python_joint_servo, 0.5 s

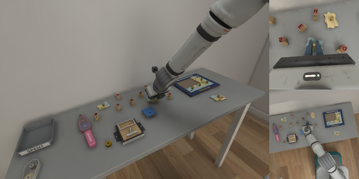R joints -33 41 103 -79 16 -78, 645 303 31, 58 5 -81, 8 -100 0, 11. Torso joints 425. Camera 84 527 465, 83 -19 -53, -28 -96 -9
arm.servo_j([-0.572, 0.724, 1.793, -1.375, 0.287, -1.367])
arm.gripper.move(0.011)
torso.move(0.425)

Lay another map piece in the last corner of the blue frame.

arm.servo_j([-0.414, 0.602, 1.856, -1.391, 0.110, -1.609])
arm.gripper.move(0.000)
